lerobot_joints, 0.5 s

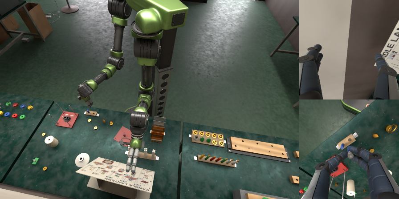R joints -39 16 83 -41 -105 -86, 489 24 160, 0 0 -100, -45 89 0, 4, tips 0 -11 145, 12 10 147, -12 10 147. L joints 60 -5 132 -1 -85 0, 339 665 410, 49 86 -14, -8 -12 -99, 126, tips 0 75 145, 12 -74 147, -12 -74 147. Torso joints 732. Base. Camera 344 823 1176, -25 -52 -81, -92 40 3
{"right_j1.pos": -39.2, "right_j2.pos": 16.2, "right_j3.pos": 83.5, "right_j4.pos": -40.6, "right_j5.pos": -105.3, "right_j6.pos": -86.4, "right_grip.pos": 3, "right_thumb_x.pos": 0.0, "right_thumb_y.pos": -10.9, "right_thumb_z.pos": 145.1, "right_index_x.pos": 11.5, "right_index_y.pos": 9.9, "right_index_z.pos": 146.7, "right_middle_x.pos": -11.5, "right_middle_y.pos": 9.9, "right_middle_z.pos": 146.9, "left_j1.pos": 59.5, "left_j2.pos": -5.0, "left_j3.pos": 132.1, "left_j4.pos": -0.5, "left_j5.pos": -85.2, "left_j6.pos": 0.3, "left_grip.pos": 100, "left_thumb_x.pos": 0.0, "left_thumb_y.pos": 75.2, "left_thumb_z.pos": 145.4, "left_index_x.pos": 11.5, "left_index_y.pos": -74.1, "left_index_z.pos": 146.5, "left_middle_x.pos": -11.5, "left_middle_y.pos": -74.1, "left_middle_z.pos": 146.5, "t1.pos": 731.8, "forward.pos": 0.0, "left.pos": 0.0, "turn_left.pos": 0.0}

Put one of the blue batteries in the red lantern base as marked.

{"right_j1.pos": -38.8, "right_j2.pos": 16.3, "right_j3.pos": 83.3, "right_j4.pos": -40.5, "right_j5.pos": -105.1, "right_j6.pos": -86.7, "right_grip.pos": 0, "right_thumb_x.pos": 0.0, "right_thumb_y.pos": -6.8, "right_thumb_z.pos": 143.3, "right_index_x.pos": 11.5, "right_index_y.pos": 6.8, "right_index_z.pos": 145.5, "right_middle_x.pos": -11.5, "right_middle_y.pos": 5.2, "right_middle_z.pos": 145.1, "left_j1.pos": 58.9, "left_j2.pos": -5.1, "left_j3.pos": 132.3, "left_j4.pos": -1.1, "left_j5.pos": -85.3, "left_j6.pos": 0.8, "left_grip.pos": 100, "left_thumb_x.pos": 0.0, "left_thumb_y.pos": 75.2, "left_thumb_z.pos": 145.4, "left_index_x.pos": 11.5, "left_index_y.pos": -74.1, "left_index_z.pos": 146.5, "left_middle_x.pos": -11.5, "left_middle_y.pos": -74.1, "left_middle_z.pos": 146.5, "t1.pos": 731.8, "forward.pos": 12.2, "left.pos": -9.8, "turn_left.pos": 1.8}
